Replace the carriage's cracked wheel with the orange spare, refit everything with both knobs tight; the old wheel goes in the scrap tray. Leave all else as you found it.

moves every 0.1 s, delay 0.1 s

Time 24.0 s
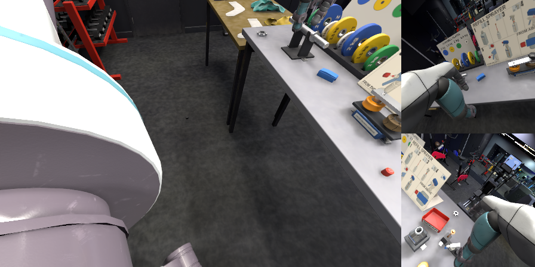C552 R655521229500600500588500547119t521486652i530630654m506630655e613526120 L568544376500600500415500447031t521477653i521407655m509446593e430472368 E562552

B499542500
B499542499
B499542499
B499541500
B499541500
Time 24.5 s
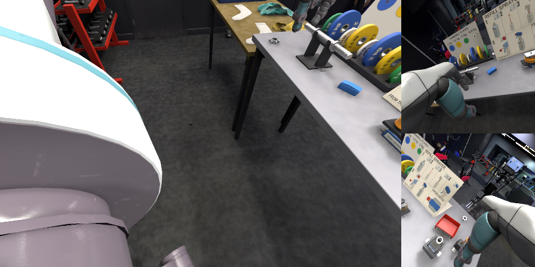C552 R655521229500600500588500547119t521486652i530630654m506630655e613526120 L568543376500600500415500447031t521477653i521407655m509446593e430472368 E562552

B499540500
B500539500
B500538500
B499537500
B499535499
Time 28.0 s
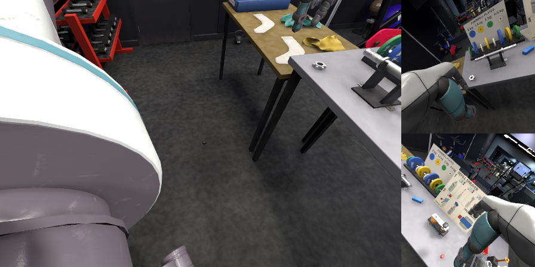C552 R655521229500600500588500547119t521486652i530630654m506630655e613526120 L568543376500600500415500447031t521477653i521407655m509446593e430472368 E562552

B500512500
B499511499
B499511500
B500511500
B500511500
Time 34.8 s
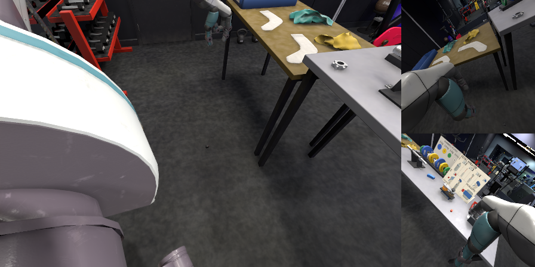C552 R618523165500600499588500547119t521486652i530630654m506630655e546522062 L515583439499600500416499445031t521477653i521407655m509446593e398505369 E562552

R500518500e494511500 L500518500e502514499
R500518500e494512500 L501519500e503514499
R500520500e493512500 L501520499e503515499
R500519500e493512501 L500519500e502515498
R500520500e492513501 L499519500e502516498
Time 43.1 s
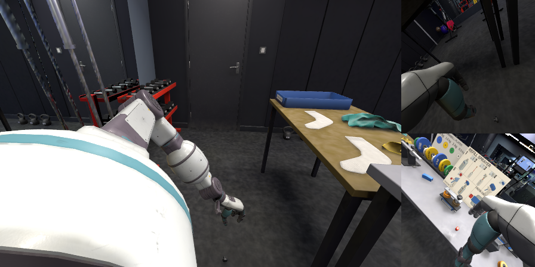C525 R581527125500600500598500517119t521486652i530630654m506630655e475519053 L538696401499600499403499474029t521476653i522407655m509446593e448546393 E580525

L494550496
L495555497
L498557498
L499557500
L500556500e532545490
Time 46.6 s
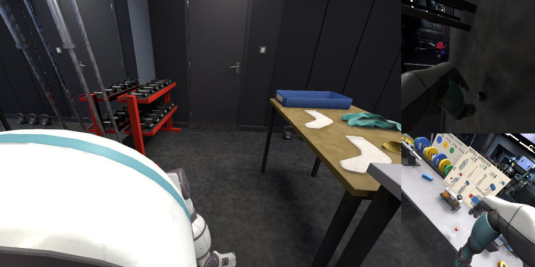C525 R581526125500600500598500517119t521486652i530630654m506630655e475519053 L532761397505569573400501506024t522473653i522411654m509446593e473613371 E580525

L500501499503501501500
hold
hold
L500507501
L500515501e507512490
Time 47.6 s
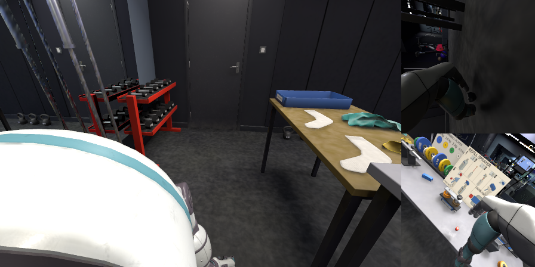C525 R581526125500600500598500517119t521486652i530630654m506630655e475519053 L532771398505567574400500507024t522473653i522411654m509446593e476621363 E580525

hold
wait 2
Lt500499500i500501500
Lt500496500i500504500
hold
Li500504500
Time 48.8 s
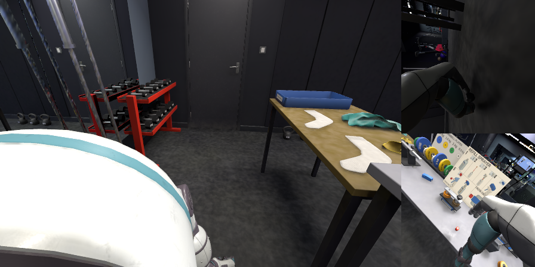C525 R581526125500600500598500517119t521486652i530630654m506630655e475519053 L532771398505567574400500507014t521467653i523418655m509446593e476622363 E580525

Lt500497500i500499500
Lt500497500
Li501505499
Lt501489497i502514496m500500497
Lt502481494i503522493m500501496
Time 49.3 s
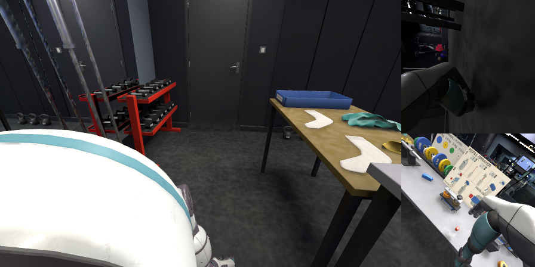C525 R581526125500600500598500517119t521486652i530630654m506630655e475519053 L532771398505567574400500507011t521464653i524421654m509446592e476622363 E580525

Lt502478493i503522493
Lm500500496
Li503520494m500500496
Lt503479493m500500496
Lt504479493m500500496
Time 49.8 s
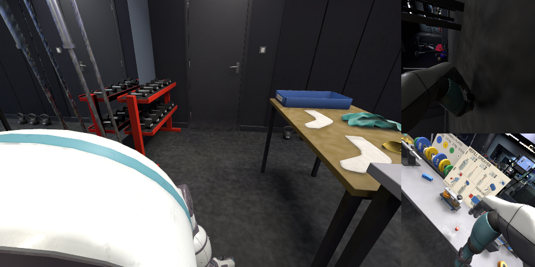C525 R581526125500600500598500517119t521486652i530630654m506630655e475519053 L532771397505567574400500507009t520463653i523422654m509446586e476622363 E580525

L500499500
L499490500t503486496i502515496m500500496
L499482500501500499500t503493498i501508498m500500496
L500484501t503491498i502509497
L500494499t503488497i502512496m500499498
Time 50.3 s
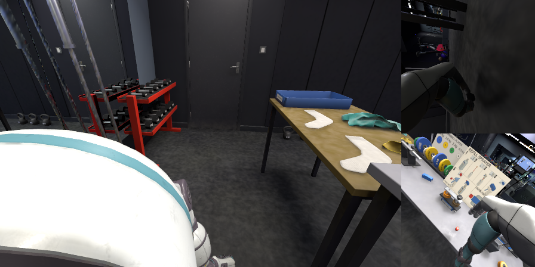C525 R581526125500600500598500517119t521486652i530630654m506630655e475519053 L532766398506567574400501507010t521464652i523422655m509446580e475618367 E580525

Lt502489497i502510497m500498498
Lt501490498i501509498
hold
R499497500e497495500 L501498500
R499493500e495487501 L501493501t501489497i501511497e491495497
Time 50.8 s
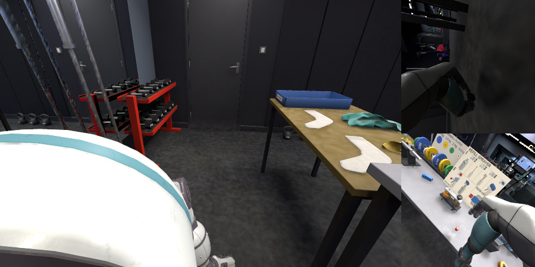C525 R581526125500600500598500517119t521486652i530630654m506630655e475519053 L532766397506567574400501507011t521464653i524421655m509444578e474617367 E580525

R499487500e493481501 L501487501e484492496
R499483500e494477500 L500483500e482489495
R499479500e495475500 L501479500t502488497i502512497e484485494
R500476500500500499500e497474499 L501476500e484481494
R500472500e499473499 L500473500e483479496
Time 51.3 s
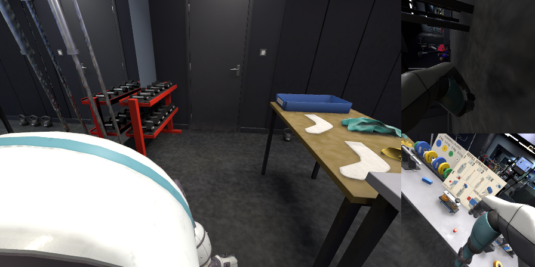C525 R584527125500600500598500517119t521486652i530630654m506630655e476517054 L536766398506567574400501507010t521463653i524422655m509444578e470620365 E580525

R500475500e499474499 L501475500e486480495
R499477500e500476499 L500476501e489481495
R500479500e499477498 L501478500500500499500e492482494
R500478500e500477499 L500478501e492481495
R500480500e500478499 L500480500e493483494
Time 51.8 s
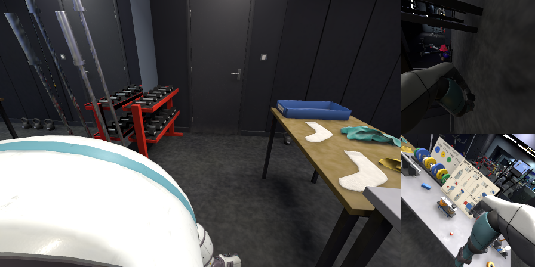C525 R588527126501600500598499517119t521486652i530630654m506630655e480517054 L541767399506567574400501507010t521463653i524422655m509444578e468623364 E580525

R500479500e500478499 L499479500e492482495
R501480500e500478499 L500479499e493482495
R500480500e500479499 L500480499e494483495
R500479500e501479499 L500480500e493483495
R500478500e501479499 L500479501e493482496
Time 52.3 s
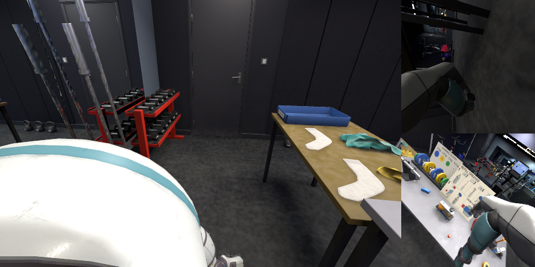C525 R591528127501600500598499517119t521486652i530630654m506630655e484518054 L544768400506567574400501507010t521463653i524422655m509444578e468626362 E580525

R501480500e501480499 L499479501e493482496
R501479500e502480499 L501478500e493482496
R500478500e502480499 L500478500e493481497
R500479500e501480499 L500479500e494482497
R500479500e502480499 L499479500e494482497
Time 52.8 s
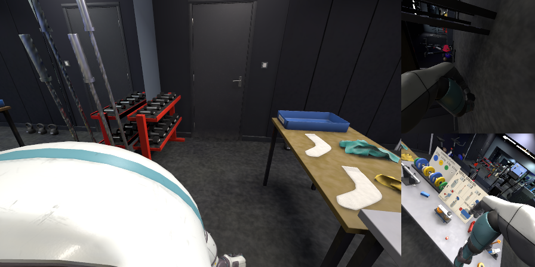C525 R595529127501600500598499517119t521486652i530630654m506630655e488520054 L547768400506567574400501507010t521463653i524422655m509444578e467628361 E580525

R500478500e502480499 L499479500e493482496
R500478500e502479499 L500479500e494482496
R501479500e502479499 L500479499e493482496
R501478500e502480499 L501477500e493482497
R500478500e503480499 L499477500e492481497
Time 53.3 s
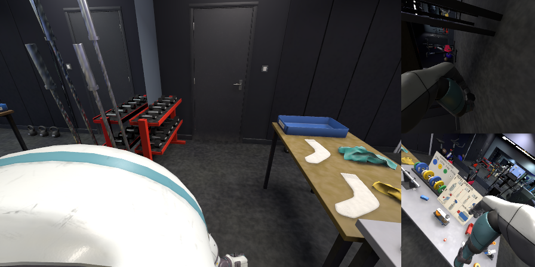C525 R597529128501600500598499517119t521486652i530630654m506630655e491521054 L550769401506567574400501507010t521463653i524422655m509444578e466630359 E580525

R500477500e502479499 L499477501e492482496
R500478500e502478500 L499478500500500501500e491482495
R500480500e500478500 L499480500e492485493
R500484500e498478500 L498485499e495487490
R501489500500500501500e498481500 L498490499e496492489
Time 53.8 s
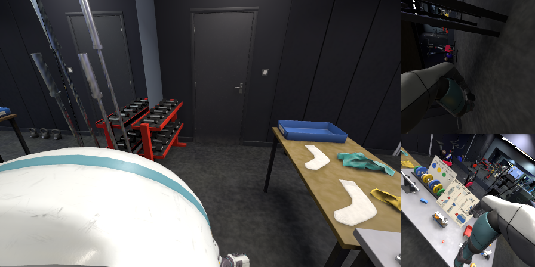C525 R600530128501600500598499517119t521486652i530630654m506630655e495522054 L552770401506567574400501507010t521463653i524422655m509444578e466634357 E580525

R501495501e498487500 L498494500e494497491
L498499500e494501495
Le496501498
L501498500
hold
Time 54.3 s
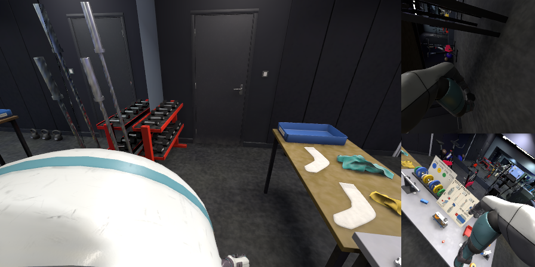C525 R601532129500600500598500517119t521486652i530630654m506630655e495521054 L552772401506567574400501507010t521463653i524422655m509444578e464636354 E580525

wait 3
L502499500
L504498500
L506497500500499500500
L507496500
L509495499499499500500e506496505
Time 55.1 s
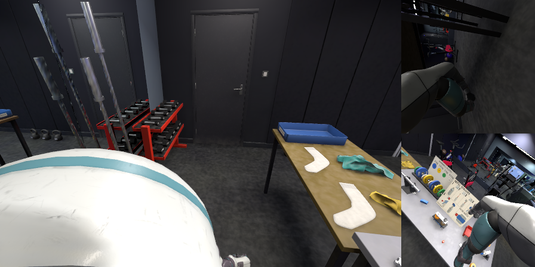C525 R601532129500600500598500517119t521486652i530630654m506630655e495521054 L554771401505567574400501506010t521463653i524422655m509444578e465636354 E580525

L510494499499498500500e507495506
L512493499e507496505
L512494497499498500500e507497504
L515491498499498500500t503488497e509495506
L516490499499497500500e510495506
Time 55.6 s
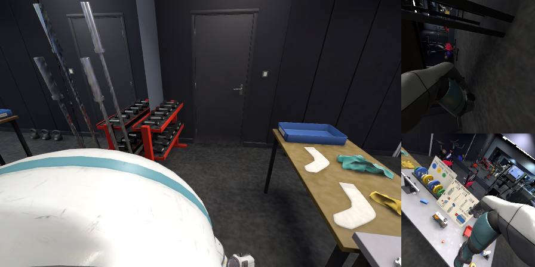C525 R601532129500600500598500517119t521486652i530630654m506630655e495521054 L559768400503568574400501503010t521463653i524422655m509444578e469634357 E580525

L518490498499497501500e511494506
L519489498498496501500e513494507
L520487497498496500500e514492508
L522485497498495500500e516492508
L523484496498495500500e517491508
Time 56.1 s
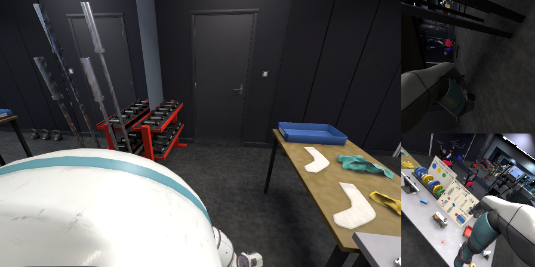C525 R601532129500600500598500517119t521486652i530630654m506630655e495521054 L569762399498569572400500497010t522464653i524422655m509444578e476631361 E580525

L523483496498494500500e518490509
L522483495498494500500e519490509
L522482495498493500500e520489509
L522482494497492500500e521488508
L521481494497492500500t502487497i502513496e521487508
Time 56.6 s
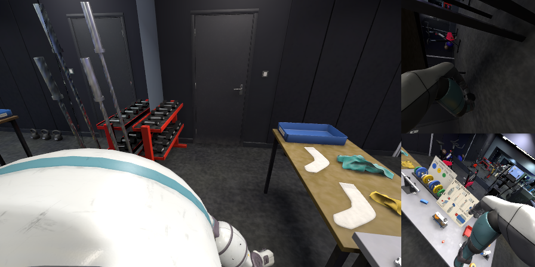C525 R601532129500600500598500517119t521486652i530630654m506630655e495521054 L579754397492572569401500487010t522464653i524422655m509444578e483626364 E580525

L519480493497492499500t502486497i502514496e520486509
L517478492497491499500e520484510
L515477491496490499500t502484496i502515496e520483510
L513476490496489499500t502483495i502516495e519481510
L509474489496488499500t502481494i503519494e518479511
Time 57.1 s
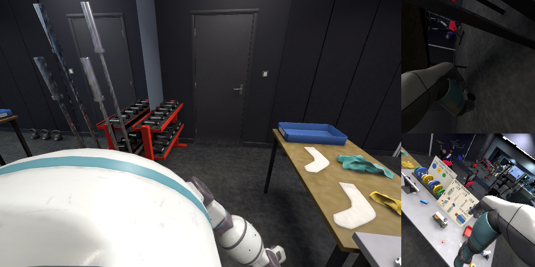C525 R601532129500600500598500517119t521486652i530630654m506630655e495521054 L588744393483576563404501472010t522463653i524422655m509444578e494619369 E580525

L508471488495489499500t503479493i504521493e517477512
L509468489495490499500t503478493i504522492e515474513
L510464490495491499500e514472514
L511461489495492498500e513471514
L514457490496493498500e511470514
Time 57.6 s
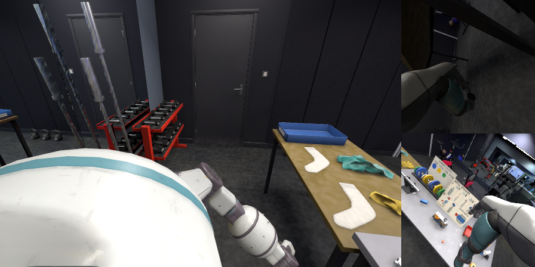C525 R601532129500600500598500517119t521486652i530630654m506630655e495521054 L593727386474582552411500454009t522463653i524422655m509444578e502604377 E580525

L516455490496494498500e510470513
L517452490496496498500e508469513
L518450490495497498500e507469512
L517449490495497498500e505469511
L515448489496498498500e504469511
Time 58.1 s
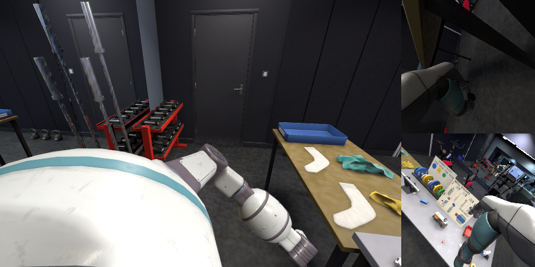C525 R601532129500600500598500517119t521486652i530630654m506630655e495521054 L601703380474586543415501447009t522463653i524422655m509444578e506588383 E580525

L513447489496499498500e502468511
L510448489496499498500e499469510
L508447491495499498500e495469510
L506448491495500498500e492469510
L503449493496500498500e489470510
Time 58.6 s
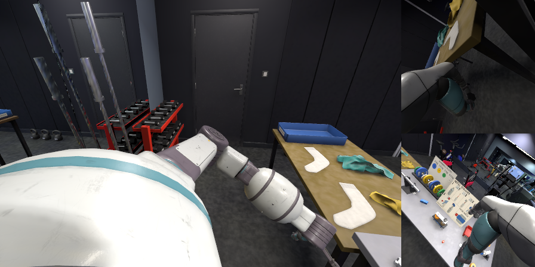C525 R601532129500600500598500517119t521486652i530630654m506630655e495521054 L606679375477590537416501445009t522463653i524422655m509444578e505575388 E580525

L502448495496500497500e488470509
L500449496495501498500e484471509
L498449498495502498500e482472508
L496451499496502498500e480474507
L495453500496502498500e479477506
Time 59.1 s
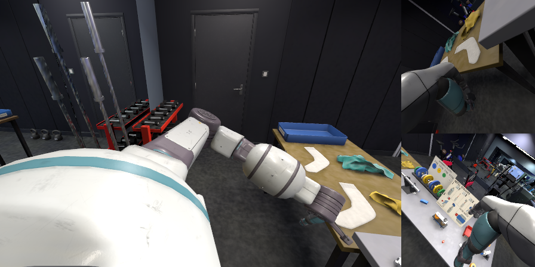C525 R601532129500600500598500517119t521486652i530630654m506630655e495521054 L606650372482594529415500447009t522463653i524422655m509444578e496557393 E580525

L494455499496502498500e479479505
L492457499495502498500e477483504
L491458498495502498500e475484504
L490460497496502498500e477485503
L489463495496502498500e478488502
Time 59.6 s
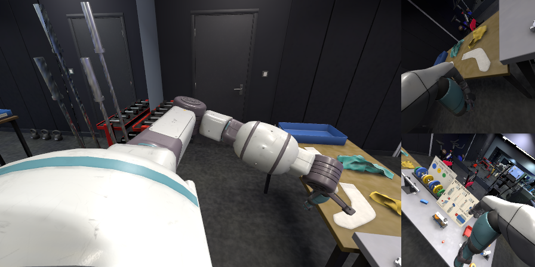C525 R601532129500600500598500517119t521486652i530630654m506630655e495521054 L603628371487596523413500451009t522463653i524422655m509444578e484548395 E580525

L489464495496502498500e477490502
L487467494496503498500e477493501
L487469493496503499500e479495501
L486471493496503499500e479497501
L486473492496503499500e480498500
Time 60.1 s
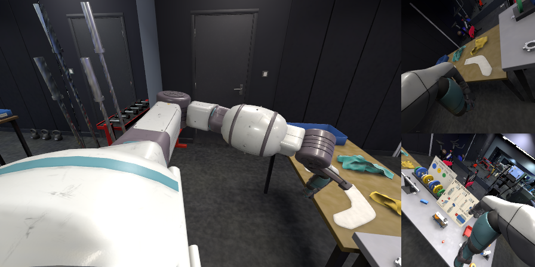C525 R601532129500600500598500517119t521486652i530630654m506630655e495521054 L597611367492598517411500455009t522463653i524422655m509444578e472545396 E580525

L486474491497503499500
L487476491497502499500
L487478491497502499500
L487480491496503499500
L487481490497503499500
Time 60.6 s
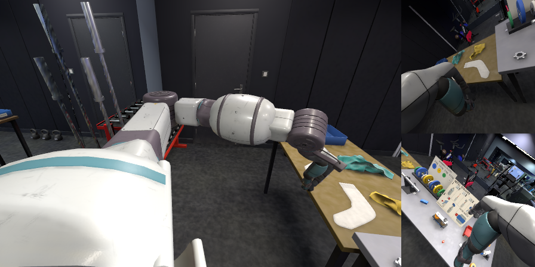C525 R601532129500600500598500517119t521486652i530630654m506630655e495521054 L591599363495599512409500458009t522463653i524422655m509444578e464545395 E580525

L487483490497503499500t503480494i503520493
L488484489497503499500
Re500499500 L488485489497503499500t503478493i503522492e488508498
L489486490497503499500
L488485489497504499500
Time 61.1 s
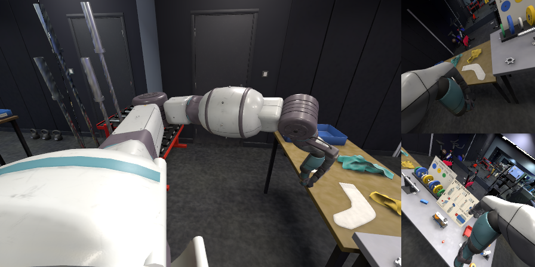C525 R601532129500600500598500517119t521486652i530630654m506630655e495521054 L584590358497600508407500464009t522463653i524422655m509444578e456547395 E580525

L488486489497504500500t503481494i503519494
L489490491498503500500t503478493i503521493
L491491491498502500500e494507498
L492491492498502500500t503481494i503520493e494508499
L493492493498502500500t503478493i504522492e496507499
